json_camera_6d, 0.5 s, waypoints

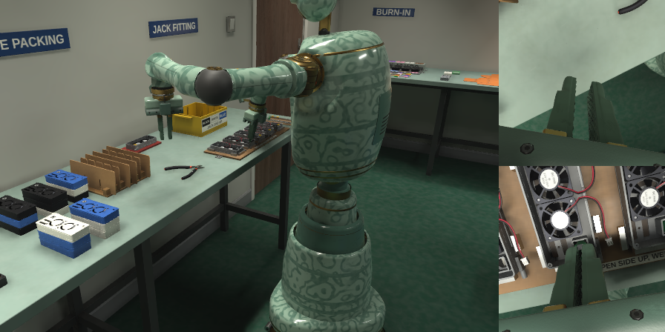R 8 -127 1748, -16 86 49, 50 -36 79, 3. L -262 -97 1306, -1 92 39, 96 -10 27, 13. Base. Camera 607, 0 -92 -38
{"right": {"position": [0.008, -0.127, 1.748], "rotation": [-0.849, -0.376, 0.372, 0.503, -0.356, 0.788], "gripper": 0.003}, "left": {"position": [-0.262, -0.097, 1.306], "rotation": [-0.293, -0.374, 0.880, 0.956, -0.103, 0.275], "gripper": 0.013}, "base": [0.000, 0.000, 0.000]}

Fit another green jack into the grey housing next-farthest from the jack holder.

{"right": {"position": [0.009, -0.125, 1.750], "rotation": [-0.850, -0.370, 0.375, 0.502, -0.354, 0.789], "gripper": 0.000}, "left": {"position": [-0.262, -0.097, 1.306], "rotation": [-0.293, -0.373, 0.880, 0.956, -0.103, 0.275], "gripper": 0.013}, "base": [0.000, 0.000, 0.000]}
